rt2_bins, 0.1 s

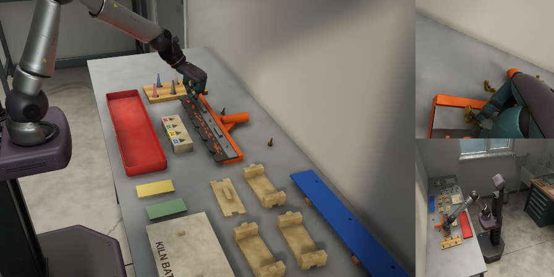R 601 60 911, 0 0 -100, 89 -45 0, 1, tips 16 30 124, 17 47 124, 7 45 63, -10 43 56, -22 42 51. Base. Camera 201 -1131 1578, 29 77 -56, 94 -34 1

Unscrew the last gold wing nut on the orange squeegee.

0 128 127 126 128 128 128 255 128 128 128 128 128 128 128 128 128 128 128 128 128 128 128 128 128 128
